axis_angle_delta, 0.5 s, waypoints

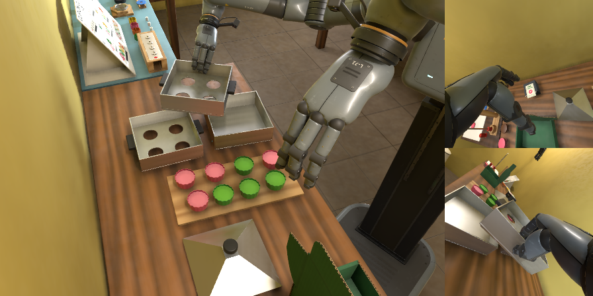R 275 -689 148, 42 7 -90, 66 65 36, 0, tips 16 38 124, 24 53 125, 6 53 124, -13 53 121. L 602 -79 471, 0 0 -100, -100 0 0, 96, tips 17 13 122, 29 -106 123, 6 -107 125, -18 -107 121. Base. Camera 948 88 840, -48 -49 -72, -72 70 0

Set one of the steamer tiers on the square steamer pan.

right position: 0.1 8.1 -2.3; rotation: 0.04 0.03 1.00 21.2; thumb: 0.6 3.4 -1.7; index: -0.2 -1.9 -0.9; middle: 0.0 -0.6 -0.3; ring: 0.1 -0.8 -0.4
left position: 0.0 0.1 0.0; rotation: -0.27 -0.96 -0.04 0.1
base: 0.0 0.0 0.0
